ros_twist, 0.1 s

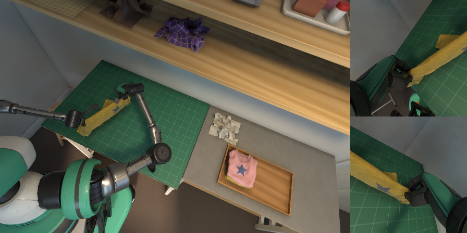R 558 -287 137, 4 4 -100, 77 64 6, 1, tips 17 45 121, 21 61 125, 4 60 125, -12 55 122, -27 57 109. L 391 -86 136, -9 -7 -99, -79 -61 11, 0, tips 16 -46 121, 21 -61 125, 4 -60 124, -12 -56 122, -28 -59 109. Base. Camera -46 -428 1007, 47 -15 -87, -10 -99 12

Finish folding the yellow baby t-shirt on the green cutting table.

right_twist: {linear: {x: -0.045, y: -0.032, z: -0.054}, angular: {x: -0.10, y: 0.03, z: -0.01}}
right_gripper: {position: 0.000}
right_thumb: {thumb_x: 0.000, thumb_y: 0.000, thumb_z: 0.000}
right_index: {index_x: 0.000, index_y: 0.000, index_z: 0.000}
right_middle: {middle_x: 0.000, middle_y: 0.000, middle_z: 0.000}
right_ring: {ring_x: 0.000, ring_y: 0.000, ring_z: 0.000}
right_little: {little_x: 0.000, little_y: 0.000, little_z: 0.000}
left_twist: {linear: {x: -0.044, y: -0.039, z: -0.055}, angular: {x: -0.05, y: 0.02, z: -0.02}}
left_gripper: {position: 0.000}
left_thumb: {thumb_x: 0.000, thumb_y: 0.000, thumb_z: 0.000}
left_index: {index_x: 0.000, index_y: 0.000, index_z: 0.000}
left_middle: {middle_x: 0.000, middle_y: 0.000, middle_z: 0.000}
left_ring: {ring_x: 0.000, ring_y: 0.000, ring_z: 0.000}
left_little: {little_x: 0.000, little_y: 0.000, little_z: 0.000}
cmd_vel: {linear: {x: 0.000, y: 0.000}, angular: {z: 0.00}}
